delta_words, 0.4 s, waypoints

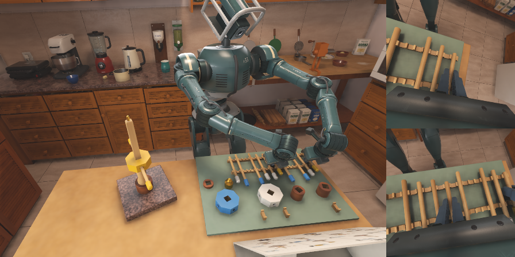R 339 625 640, 13 86 50, 98 -20 9, 9. L 495 626 656, 6 87 50, 99 -12 9, 9. Base. Camera 655, -2 56 83, 100 3 0

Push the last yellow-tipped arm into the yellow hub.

R up 19 close 9 L up 8 close 9 B500500500
